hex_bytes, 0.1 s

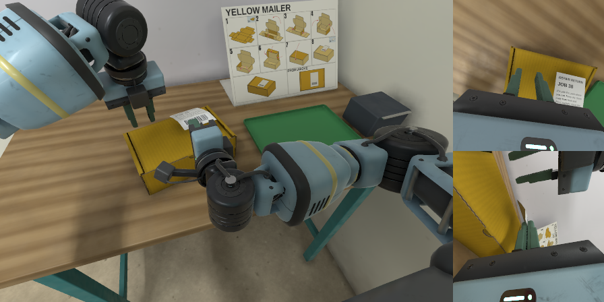R -69 298 363, -36 8 93, -3 -100 8, 0. L -190 299 391, -13 97 20, 85 0 52, 28. Base. Head -17 46. Camera 1255, 0 72 69, 100 0 0

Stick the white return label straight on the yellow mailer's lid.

83A7FE809800800800F78800800800800800800BE1800800800800800
